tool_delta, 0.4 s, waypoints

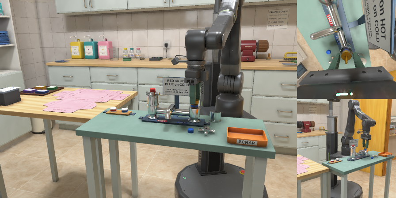R 174 256 888, 0 100 0, 50 0 87, 41. Camera 1175, -1 27 96, 100 3 0

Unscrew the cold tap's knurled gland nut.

R500499500500500524478
